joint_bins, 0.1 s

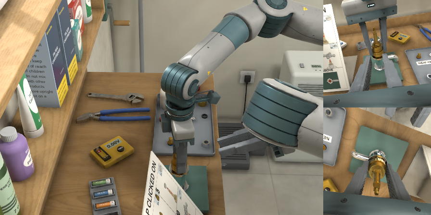R joints 105 1 -108 67 -69 81 42, 675 61 952, -1 -1 -100, -34 94 -1, 41. L joints 113 6 -118 137 46 -108 142, 566 44 1010, 90 14 -42, 16 -99 0, 26. Torso joints 640. Base. Camera 553 853 1775, 16 -76 -62, -98 -20 -1

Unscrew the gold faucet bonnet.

126 129 132 128 124 131 86 62 128 128 128 128 128 128 128 52 128 128 128 128
